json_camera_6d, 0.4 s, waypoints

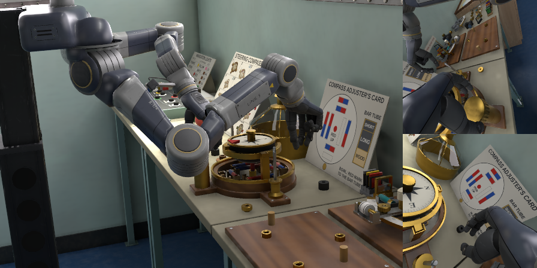R 253 21 1529, 6 96 26, 62 -24 75, 21, tips 15 29 124, 23 65 126, 6 65 125, -10 40 66, -22 39 60. L 2 25 1610, 6 96 26, -72 -14 68, 67, tips 15 -5 125, 24 -87 125, 7 -87 125, -10 -41 63, -22 -40 57. Base. Camera 588, -6 -96 -26
{"right": {"position": [0.253, 0.021, 1.529], "rotation": [-0.782, -0.114, 0.613, 0.620, -0.239, 0.747], "gripper": 0.021, "thumb": [0.015, 0.029, 0.124], "index": [0.023, 0.065, 0.126], "middle": [0.006, 0.065, 0.125], "ring": [-0.010, 0.040, 0.066], "little": [-0.022, 0.039, 0.060]}, "left": {"position": [0.002, 0.025, 1.610], "rotation": [-0.686, 0.232, -0.689, -0.725, -0.137, 0.676], "gripper": 0.067, "thumb": [0.015, -0.005, 0.125], "index": [0.024, -0.087, 0.125], "middle": [0.007, -0.087, 0.125], "ring": [-0.010, -0.041, 0.063], "little": [-0.022, -0.040, 0.057]}, "base": [0.000, 0.000, 0.000]}

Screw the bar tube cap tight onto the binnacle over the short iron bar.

{"right": {"position": [0.253, 0.021, 1.529], "rotation": [-0.782, -0.114, 0.613, 0.620, -0.239, 0.747], "gripper": 0.021, "thumb": [0.015, 0.029, 0.124], "index": [0.023, 0.065, 0.126], "middle": [0.006, 0.065, 0.125], "ring": [-0.010, 0.040, 0.066], "little": [-0.021, 0.039, 0.060]}, "left": {"position": [0.027, 0.022, 1.614], "rotation": [-0.686, 0.232, -0.690, -0.725, -0.136, 0.675], "gripper": 0.056, "thumb": [0.015, -0.008, 0.124], "index": [0.024, -0.087, 0.125], "middle": [0.007, -0.087, 0.125], "ring": [-0.010, -0.041, 0.066], "little": [-0.022, -0.040, 0.059]}, "base": [0.000, 0.000, 0.000]}
